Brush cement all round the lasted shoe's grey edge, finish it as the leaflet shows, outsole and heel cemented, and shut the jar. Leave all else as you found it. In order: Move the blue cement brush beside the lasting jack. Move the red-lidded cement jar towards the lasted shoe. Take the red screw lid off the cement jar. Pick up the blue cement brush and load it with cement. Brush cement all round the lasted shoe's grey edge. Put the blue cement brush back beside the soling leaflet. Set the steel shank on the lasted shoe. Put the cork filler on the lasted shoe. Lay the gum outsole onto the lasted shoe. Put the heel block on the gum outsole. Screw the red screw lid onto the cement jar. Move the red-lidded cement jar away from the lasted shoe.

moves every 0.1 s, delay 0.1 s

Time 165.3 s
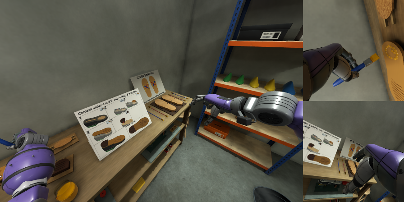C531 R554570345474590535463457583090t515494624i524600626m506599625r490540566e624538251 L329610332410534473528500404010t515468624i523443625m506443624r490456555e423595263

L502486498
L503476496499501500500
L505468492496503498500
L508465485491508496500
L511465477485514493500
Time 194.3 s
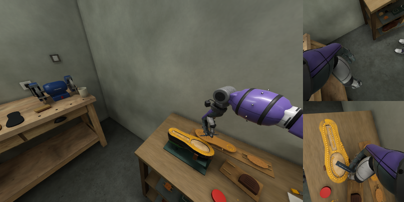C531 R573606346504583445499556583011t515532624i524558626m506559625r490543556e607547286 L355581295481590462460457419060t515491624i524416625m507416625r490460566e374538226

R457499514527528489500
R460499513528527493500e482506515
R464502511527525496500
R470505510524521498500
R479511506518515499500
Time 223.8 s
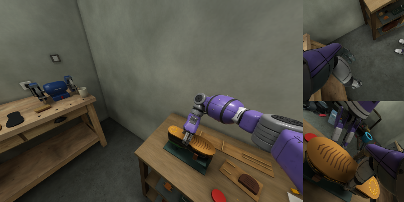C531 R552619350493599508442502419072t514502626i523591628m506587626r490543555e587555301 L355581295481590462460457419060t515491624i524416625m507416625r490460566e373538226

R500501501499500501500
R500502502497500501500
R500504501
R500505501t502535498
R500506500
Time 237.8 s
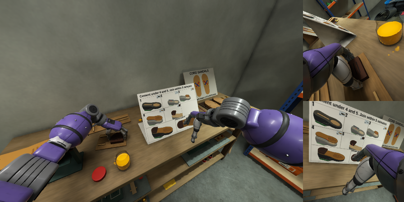C531 R545591338479598500502500600091t515493625i523597627m506601626r490540566e613560267 L448625355500600500402500482069t515495625i524411625m506411625r490460565e422573281

Lr500500497
L500497500i499513499
L500492500i499512500r500500497
L499483499500499500500
L498475498500497500500
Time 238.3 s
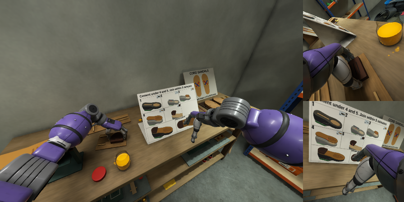C531 R545591338479598500502500600091t515493625i523597627m506601626r490540566e613560267 L448624355500600500402500482066t515494624i524413625m506413625r490460560e422572281

L495466496500493499500t501478499r500499497
L492458494500490499500
L488449491500485500500
L485444488499481500500r500499499e471491484
L478444484499477499500
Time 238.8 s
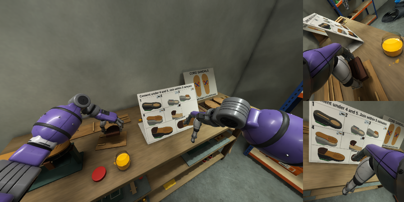C531 R545591338479598500502500600091t515493625i523597627m506601626r490540566e613560267 L445605352500600500405500467066t515494625i524413625m506413625r490459557e413571277

L472450481499475499500
L463461477499473499500
L456469474499471499500
L452478472500471499500
L451484472500472499500
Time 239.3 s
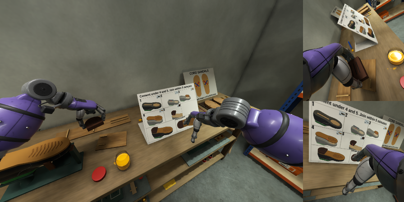C531 R545592338479598500502500600091t515493625i523598627m506601626r490540566e613560267 L428582342501600500430501428066t515494625i524413625m506413625r490458556e395567263

L448490470499471499500
L446493468499470499500
L443496467499470500500
L442498466499470500500
L444499467499471500500
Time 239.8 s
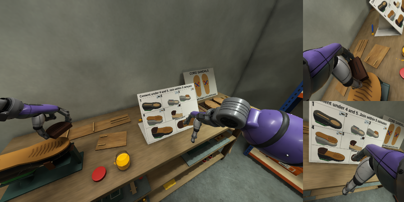C531 R545591338479598500502500600091t515493625i523598627m506601626r490540566e613560267 L401576326502600501477501403066t515494625i524413625m506413625r490458556e381562237

L446498468499471500500e491482456
L446499468499472500500e500502468
L448501469499474500500e506518478
L454505473499478500500
L464509478499484500500
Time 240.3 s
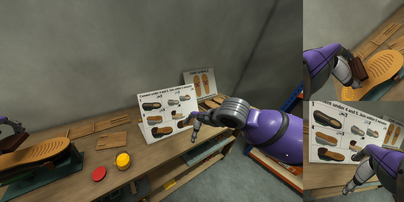C531 R545592339479598500502500600091t515493625i523598627m506601626r490540566e613560267 L372576309503600502527501404066t515494625i524413625m506413625r490458556e378559217

L473513484498489500500t502478498r500499500
L482515489499494500500
L490512494499497501500
L496509497
L499505499
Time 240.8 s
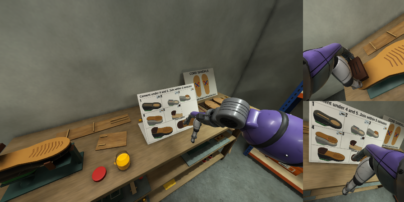C531 R545592338479598500502500600092t515493625i523598627m506601626r490540566e613561267 L360581302503600501544500410066t515494625i524413625m506413625r490457556e381566213

hold
hold
hold
L502503498
L504506495499499501500
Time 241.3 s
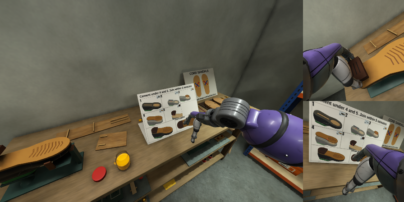C531 R545592339479598500502500600092t515493625i523598627m506601626r490540566e613561267 L359583301502600501544500410066t515494625i524413625m506413625r490457556e381566213

L503508495
Ri500502499 L502507497
L501505499
hold
hold
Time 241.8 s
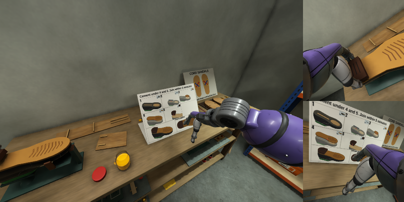C531 R545592339479598500502500600091t515493625i523597627m506601626r490540566e613561267 L361586300501600500545499411066t515494625i524413625m506413625r490457556e383569211

hold
L500501500500500501500
L499503500
L499505500500499501500
L500505500
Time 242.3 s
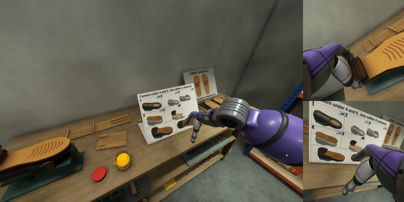C531 R545592339479598500502500600090t515493625i523596627m506601626r490540566e613561267 L360587300500600500545500411066t515494625i524413625m506413625r490457556e383569211

L500505500
L500506500
L500506500
L500506500
L500508500
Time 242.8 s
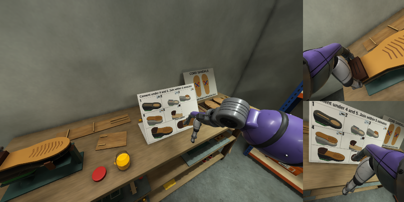C531 R545592339479598500502500600090t515493625i523596627m506601626r490540566e613561267 L360589300500600500546500411066t515494624i524413625m506413625r490457556e383570211

L500500500
hold
hold
hold
hold
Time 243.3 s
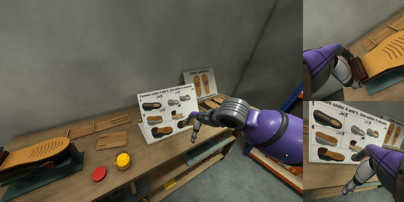C531 R545592338479598500502500600090t515493625i523596627m506601626r490540566e613561267 L360589300500600500546500411066t515494624i524413625m506413625r490457556e383570211

hold
hold
Lt501484500i500509500m499507500
L500499500t500495500i500503500m500502500
L500498500t500501500i500499500m500499500
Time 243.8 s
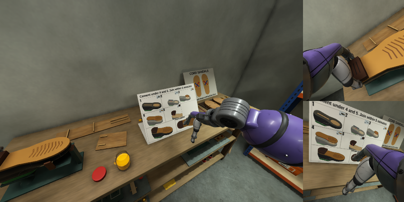C531 R545592339479598500502500600090t515493625i523596627m506601626r490540566e613561267 L360589300500600500546500411066t515494624i524413625m506413625r490457556e383570211

Lt500501500i500499500
Lt500501500i500498500m500498500
Lt500501500i500498500m500498500
Lt500505500i500495500m500495500r500501501
Lt500511500i500490500m500490500r500501505
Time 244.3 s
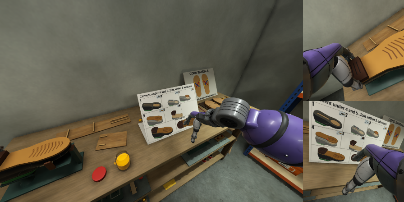C531 R545592339479598500502500600090t515493625i523596627m506601626r490540566e613561267 L360589300500600500546500411072t515497624i524410625m506410625r490457556e383570211

Li500491500m500490500r500503507
Lt500505500r500502507
R499500500 Lt500498500i500501500m500501500r500501505
R494503498500499503500 L500498500m500502500r500500503
R486506496500499506500 L500495500
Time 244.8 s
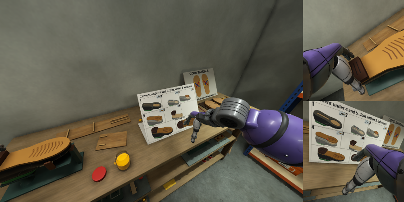C531 R545592339479598500502500600091t515493625i523596627m506601626r490540566e613561267 L360588300500600500546500411092t515507625i524400625m506400625r490460564e383570211

R473512494499498512500 L500489500
R461517491498496516500 L502484500
R452521489498495520500 L509479502500502500500
R447523487499495523500 L519477503500503500500t500498500i500503500m500503500
R445525487499496525500 L539481506500506500500t500496500i500505500m500505500
